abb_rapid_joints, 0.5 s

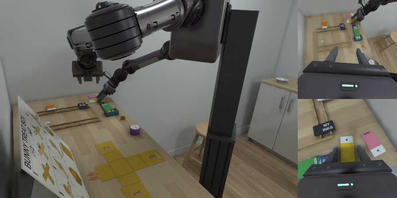R joints 34 24 -42 45 -31 -7 -151, 654 -192 839, 54 39 -74, 58 -81 1, 63. L joints 29 78 -47 125 -38 -4 -112, 451 168 1091, 41 -58 -71, -82 -58 0, 59. Torso joints 895. Base. Camera -100 901 1379, 33 -87 -38, -93 -37 5
T_ROB_R: MoveAbsJ [34.2,24.2,-42.2,45.1,-31.3,-6.7,-151.2], vmax, fine, tool0;
T_ROB_R: g_MoveTo 62.9;
T_ROB_L: MoveAbsJ [29.3,78.4,-47.2,125.4,-37.8,-3.7,-112.4], vmax, fine, tool0;
T_ROB_L: g_MoveTo 58.9;
Set_torso [895.4];
Set_base [0.0,0.0,0.0];

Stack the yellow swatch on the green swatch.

T_ROB_R: MoveAbsJ [34.5,23.7,-42.5,44.0,-31.1,-6.4,-151.5], vmax, fine, tool0;
T_ROB_R: g_MoveTo 31.9;
